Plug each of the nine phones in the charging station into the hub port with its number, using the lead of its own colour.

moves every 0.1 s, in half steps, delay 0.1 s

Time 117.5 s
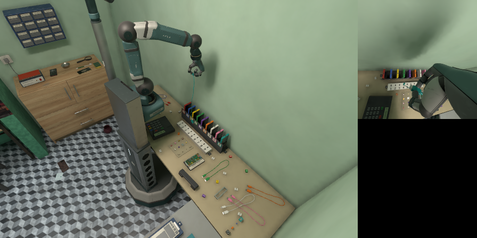C546 R525670515452588508587548495001t518533607i519553607m507545563e439592492

hold
hold
hold
hold
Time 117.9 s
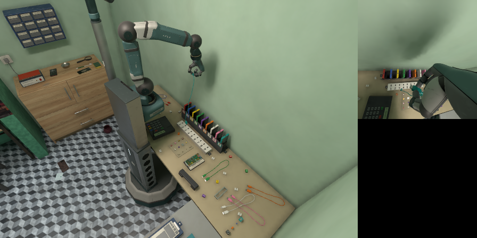C546 R525670515452588508587548495000t517534606i519554608m507545563e439592492

hold
hold
hold
hold
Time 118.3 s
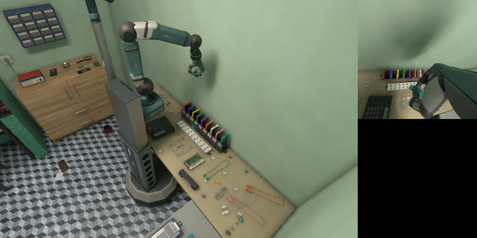C546 R525670515452588508587548495000t517534606i519554608m507545563e439592492

hold
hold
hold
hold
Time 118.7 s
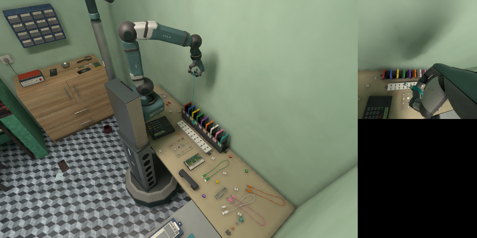C546 R525670515452588508587548495000t517534606i519554608m507545563e439592492

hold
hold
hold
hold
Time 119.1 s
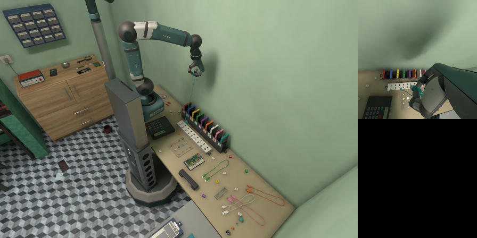C546 R525670515452588508587548495000t517534606i519554608m507545563e439592492

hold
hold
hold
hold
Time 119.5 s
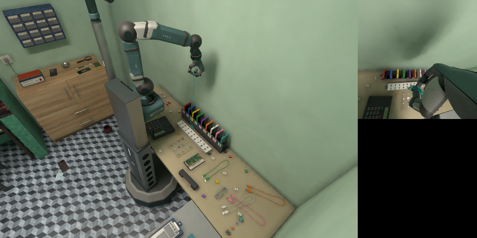C546 R525670515452588508587548495000t517534606i519554608m507545563e439592492

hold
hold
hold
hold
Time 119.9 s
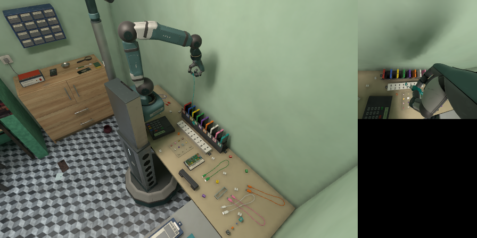C546 R525670515452588508587548495000t517534606i519554608m507545563e439592492

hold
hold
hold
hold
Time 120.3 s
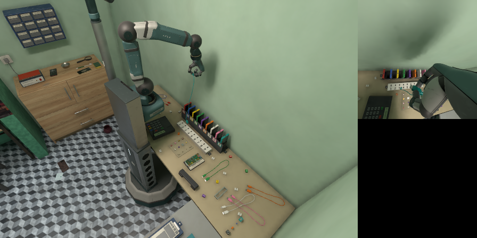C546 R525670515452588508587548495000t517534606i519554608m507545563e439592492

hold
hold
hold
Rt502515491
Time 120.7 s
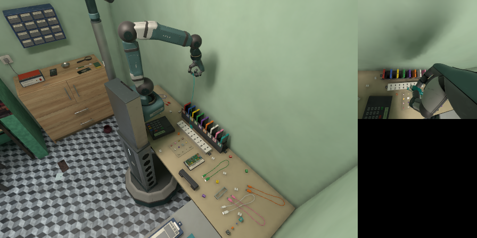C546 R525670515452588508587548495000t517534606i519554608m507545563e439592492

hold
hold
hold
hold
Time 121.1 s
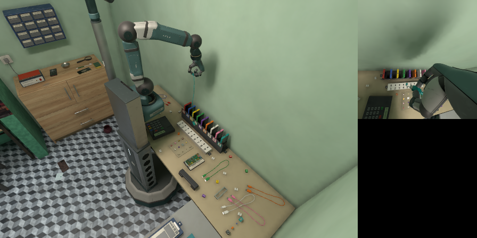C546 R525670515452588508587548495000t517534606i519554608m507545563e439592492

hold
hold
hold
R498500500500496500500
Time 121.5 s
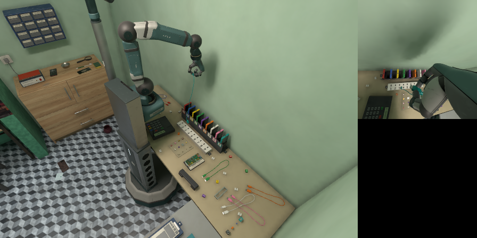C546 R525670515452588508587548495000t517534606i519554608m507545563e439592492

R496500500498490500500
R494500499498486502500
R492500499498484502500
R494500499498484500500
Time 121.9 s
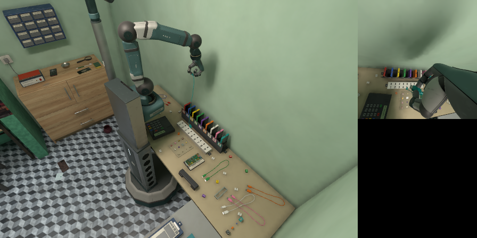C546 R524670515451587503587549501000t517534606i519554608m507545563e439592492

R494500497498482500500
R489500495496474502500
R485502495494464503500
R483502496494458503500
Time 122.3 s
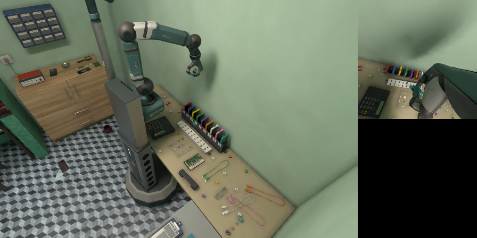C546 R522670514451587492585550515000t517534606i519554608m507545563e438593492

R483502494494454503500
R483502492494454505500
R485502492494452505500
R485504490494450505500
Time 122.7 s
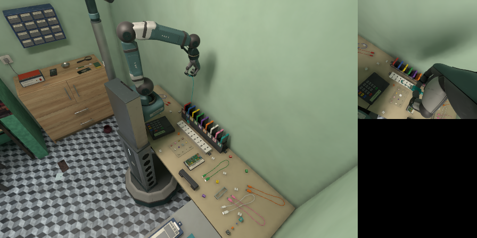C546 R518671511456584469572553544000t517534606i519554608m507545563e437593491

R485504488494446505500
R487504487495442507500
R488504485495440507500
R490504485497442506500
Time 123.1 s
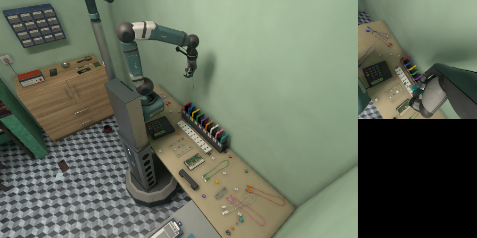C546 R516671508468582452549558565000t517534606i519554608m507545563e437593491

R490504485497442508500
R492504483497442508500
R496506482499442508500
R500506484499444508500
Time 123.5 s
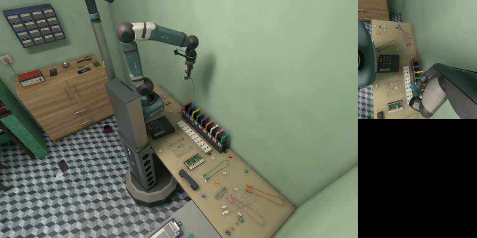C546 R514672504488579440513561578000t517534606i519554608m507545563e437593491

R502506484501444508500
R503506486501444508500
R505508485503446508500
R507508487503446508500
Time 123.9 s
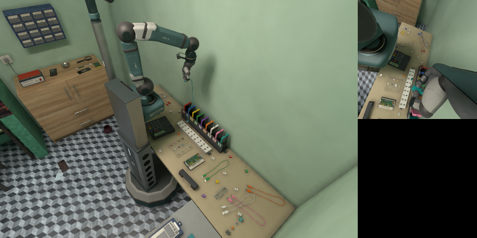C546 R516674501509580440476560576000t517534606i519554608m507545563e437593491

R509510489503446506500
R511510489505446506500
R511510489505448506500
R511510491505450506500
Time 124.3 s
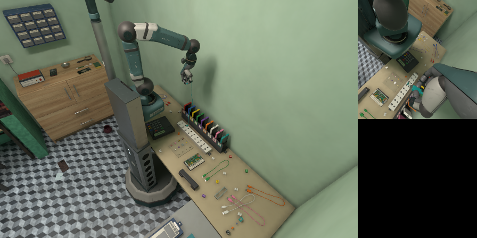C546 R519676498530583453441555559000t517534606i519554608m507545563e439592492

R512510495504454504500
R510510495504458504500t501514492i504483488
R510508495504460504500
R512508497504462502500
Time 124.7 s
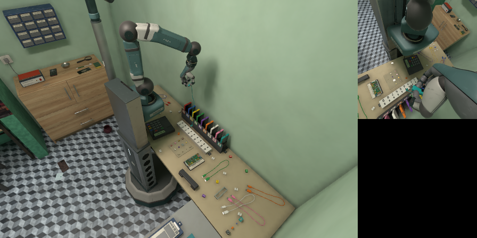C546 R522679497541586468423551539000t517534606i519554608m507545563e441592493

R512510497504464502500
R510508497504470502500
R508506499504476502500
R506506499502482500500
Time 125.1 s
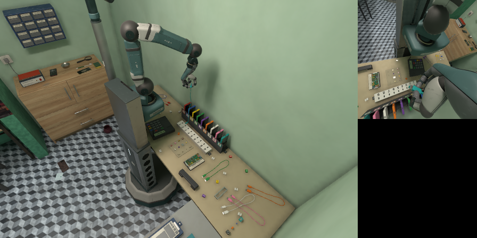C546 R524680496545587480416549523000t517534606i519554608m507545563e442592493

R504504500502486500500
R504502500502488500500
R504502500502490500500
R504502500502492500500
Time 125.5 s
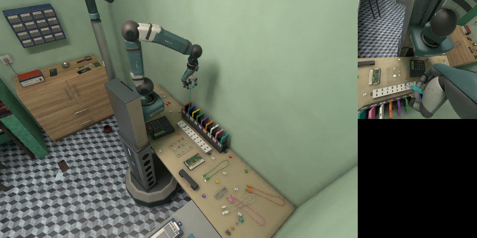C546 R525681497547587487414549514000t517534606i519554608m507545563e443592493

R502502500500494500500
R502500500500496500500
hold
R500500500
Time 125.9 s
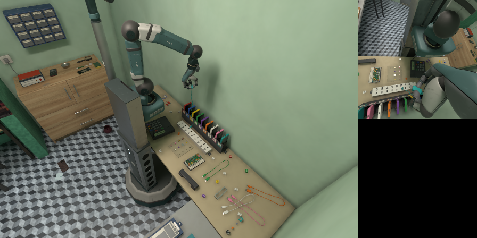C546 R525681497547587489413549512000t517534606i519554608m507545563e443592493

hold
hold
hold
hold
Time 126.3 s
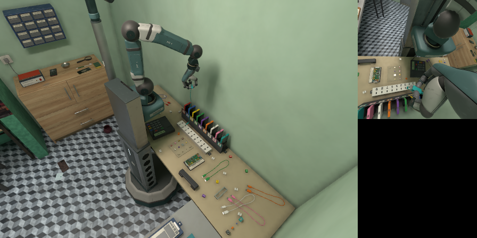C546 R525682497547587489413549512000t517534606i519554608m507545563e443592493

hold
hold
hold
hold
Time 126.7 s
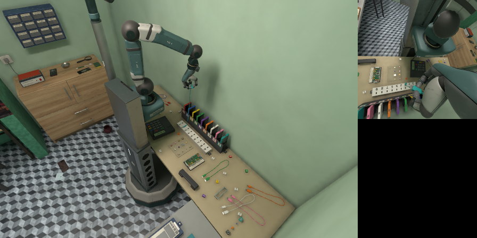C546 R525681497547587489413549512000t517534606i519554608m507545563e443592493

hold
hold
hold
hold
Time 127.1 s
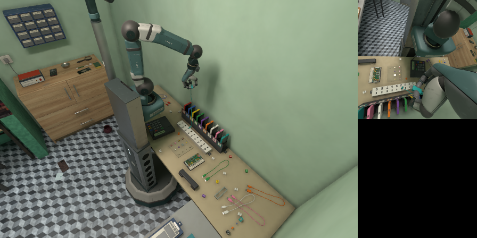C546 R525681497547587489413549512000t517534606i519554608m507545563e443592493

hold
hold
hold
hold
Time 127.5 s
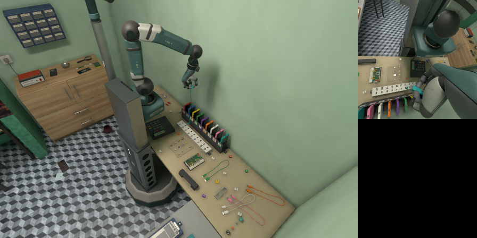C546 R525681497547587489413549512000t517534606i519554608m507545563e443592493

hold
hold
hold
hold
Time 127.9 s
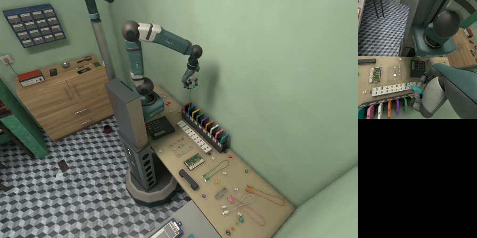C546 R525681497547587489413549512000t517534606i519554608m507545563e443592493

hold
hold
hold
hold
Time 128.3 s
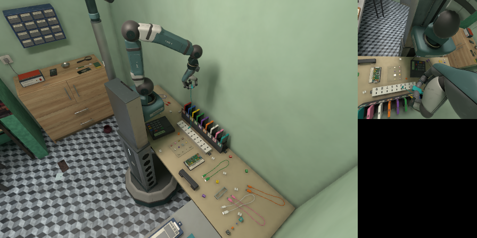C546 R525681497547587489413549512000t517534606i519554608m507545563e443592493

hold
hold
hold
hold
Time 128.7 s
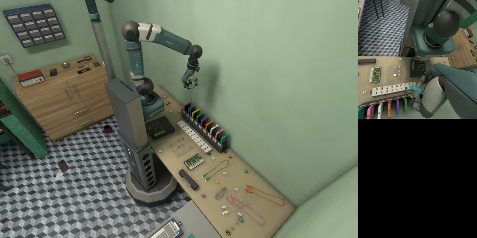C546 R525681497547587489413549512000t517534606i519554608m507545563e443592493

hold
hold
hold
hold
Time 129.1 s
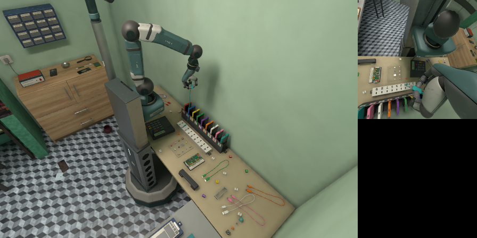C546 R525681497547587489413549512000t517534606i519554608m507545563e443592493

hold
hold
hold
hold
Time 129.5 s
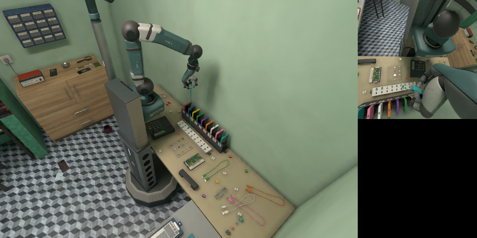C546 R525681497547587489413549512000t517534606i519554608m507545563e443592493

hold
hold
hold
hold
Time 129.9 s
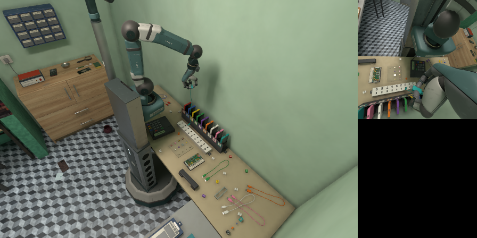C546 R525681497547587489413549512000t517534606i519554608m507545563e443592493

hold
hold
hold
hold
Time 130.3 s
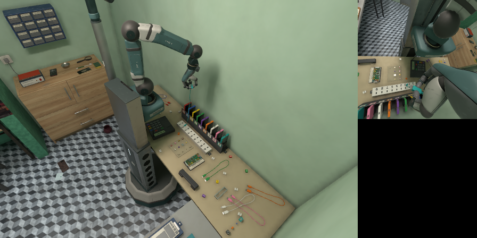C546 R525681497547587489413549512000t517534606i519554608m507545563e443592493

R503514488500506500500
R506530477500514498500
R509536473500516498500
R507536473500516498500
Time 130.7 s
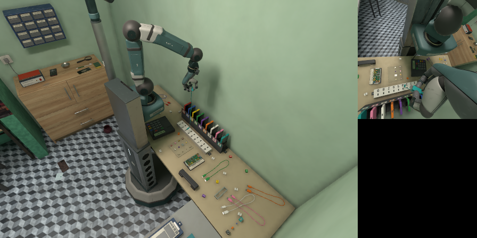C546 R526686493547587486415549517000t517534606i519554608m507545563e445592494

R507536473500518498500
R509538473500520498500t503514492i504483487
R513542472500522496500
R517546470497524494500
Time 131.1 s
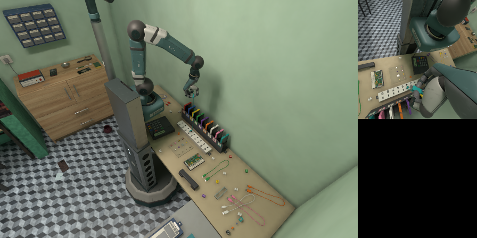C546 R529695486546586477420551530000t517534607i519554608m507545563e452592494

R517548470497526494500
R519550470497528492500
R525554471497534488500
R533558470496540484500
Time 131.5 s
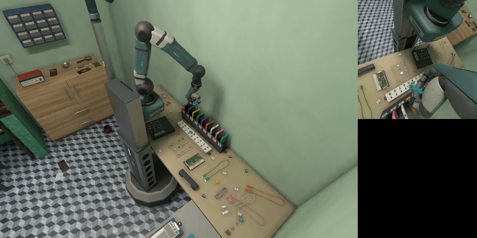C546 R532705479545583468429555544000t518534607i519554608m507545563e459592493

R542558476498546478500
R550556483499554474500
R553554488501558470500
R555552490505556469500
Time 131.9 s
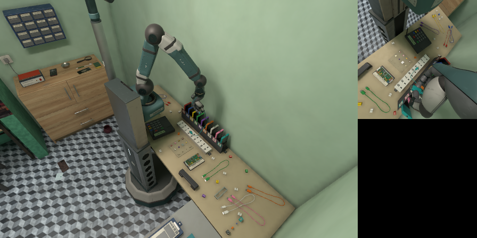C546 R543719473541575448465566567000t518534607i519554607m507545563e475596491

R553550492507556467500
R553550492511556467500
R555550492512556465500
R557550492516552462500
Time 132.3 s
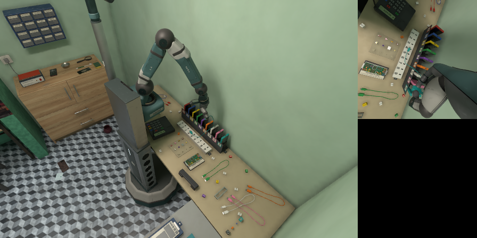C546 R553729470535570437506565576000t518534607i519554607m507545563e485599489

R559548492516548456500
R561544490517544452500
R561542490519540450500
R563544491521536448500
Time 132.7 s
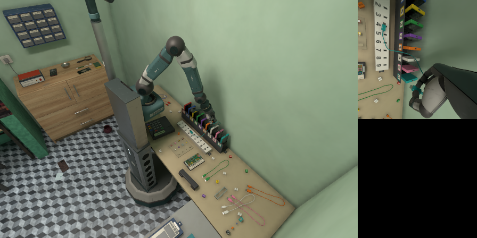C546 R566739467533567434552546572000t518534607i519554607m507545563e498607486

R567546491520532446500
R569548491520526446500
R570550493517518450500
R568550497512510459500
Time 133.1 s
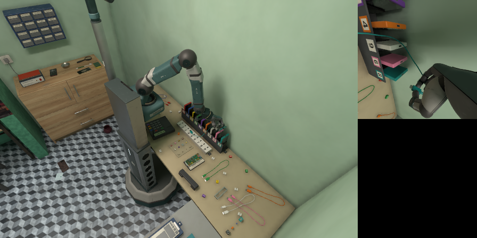C546 R581749464544562435578509562000t518534607i519554607m507545563e514623482

R555548502507504471500
R539544510504500481500
R526538513t502517490i504482489
R517530512
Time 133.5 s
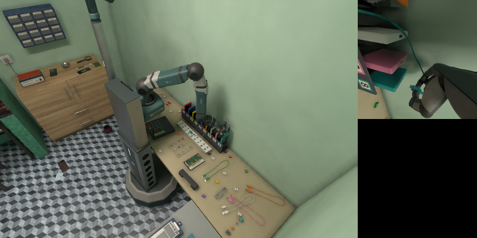C546 R592759464553556437580491559000t518534607i519554607m507545563e525641481

R509518509500498498500
R505508506
hold
R500502502
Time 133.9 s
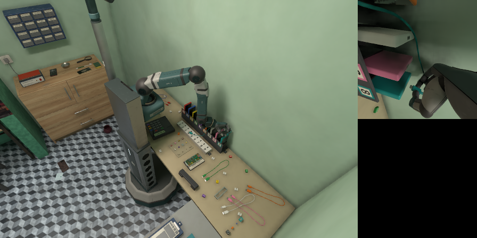C546 R594763465554556437580490560000t518534606i519554609m507545563e528646482

hold
hold
hold
R500504502498498502500
R503510506496498504500
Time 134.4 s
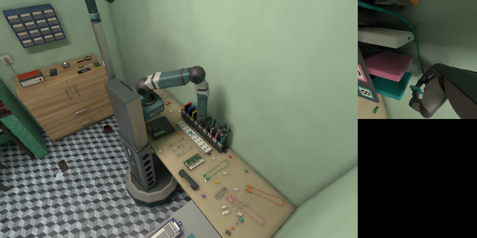C546 R594764466554556437579491560000t518534606i519554609m507545563e528646482

R500510504498498504500
R500508502
R498504500
R496504500
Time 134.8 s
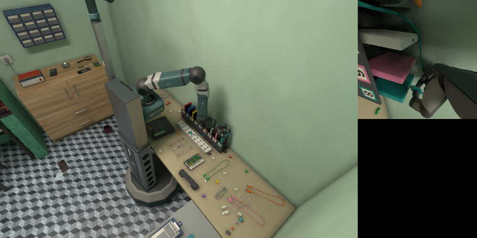C546 R594765466554556437579493561000t517534606i519554609m507545563e528647482

hold
R494502503
R492502503
R492502503
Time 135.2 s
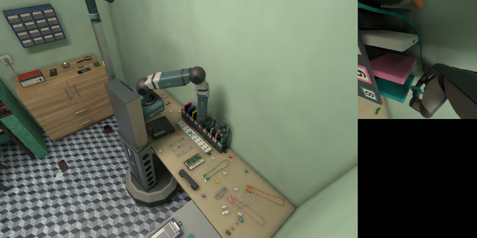C546 R593765467554556437579493561000t517534607i519554609m507545563e529647482

hold
hold
R494504503502500498500t503518489i504481486
R494504505502500496500
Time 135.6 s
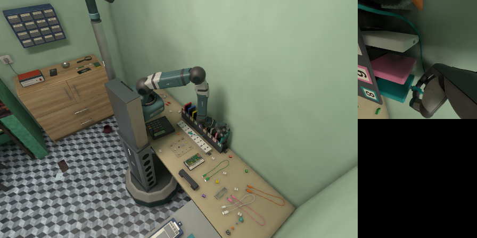C546 R593765467554556437579493561000t517534607i519554609m507545563e529647482

R494504505504500496500
R492504505504502496500
R491504507504502496500
R491506507504500496500
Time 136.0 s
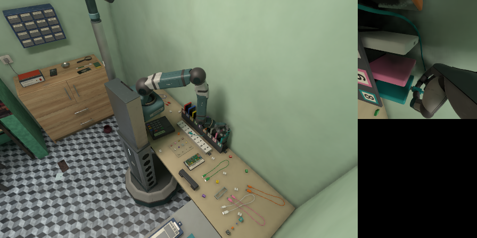C546 R593765467556555438579487560000t515534607i519554609m507545563e529649482

hold
hold
hold
R492506503505502493500t506521487i505478484
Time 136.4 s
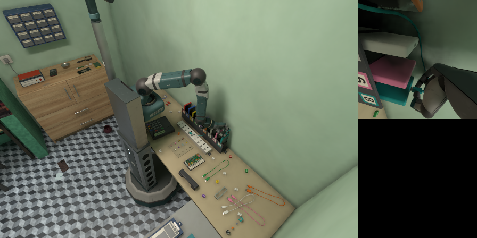C546 R593766468557555438579486560000t514534607i519554609m507545563e530650482

R492506503509504487500t506521486i505478483
R494506501520508500500
R496506498526510513500t507521486i505478483
R494506501504502504500
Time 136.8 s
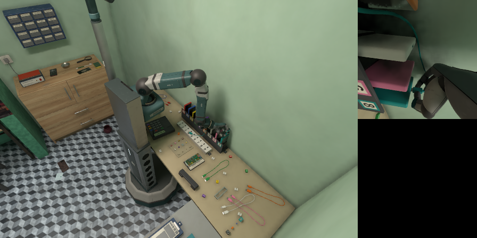C546 R593766467554561442582478553000t513535606i519554609m507545563e529650482

R492508503478492486500
R490510505465488474500
R490510505465490472500
R494510501491498495500
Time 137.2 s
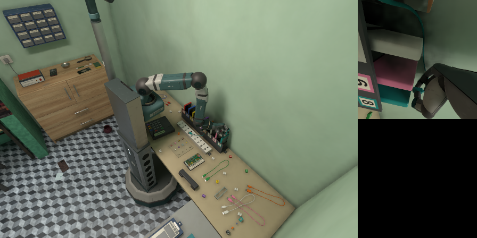C546 R593766468564543437576477562000t513536606i519554609m507545563e531656482

R496508498522506520500
R494506499522506520500
hold
hold
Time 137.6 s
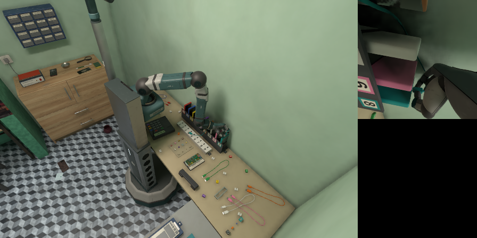C546 R593767468560552439578478558000t513536606i519554609m507545563e531655482

R494502503
R494498503
R494498503
R494498503
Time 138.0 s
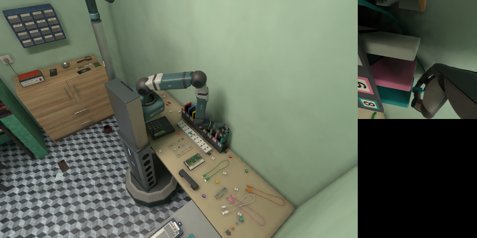C546 R593766468560552439578478558000t514535606i519554609m507545563e531654482

hold
hold
R498498500
hold
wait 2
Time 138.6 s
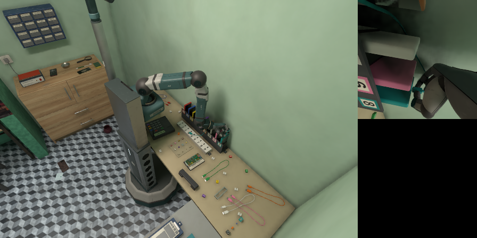C546 R593766468560552439578478558000t514535606i519554609m507545563e531654482

R500500500
hold
hold
hold
